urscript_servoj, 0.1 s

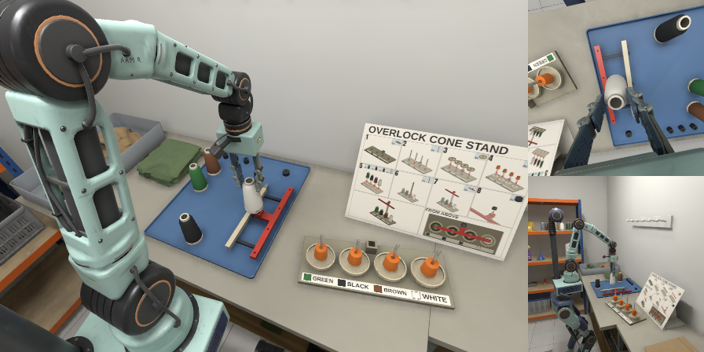R joints 9 9 1 119 0 52 -5, 413 -57 211, 0 1 -100, 7 100 1, 43. Torso joints 352. Base. Camera -94 -318 757, 67 29 -68, 29 -95 -11
servoj([0.1635, 0.1527, 0.0129, 2.0750, 0.0061, 0.9113, -0.0857])
rq_move(176)
set_torso([0.352])
set_base([0.000, 0.000, 0.0000])

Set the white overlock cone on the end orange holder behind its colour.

servoj([0.2390, 0.1532, -0.0419, 2.0411, 0.0032, 0.9474, -0.1705])
rq_move(185)
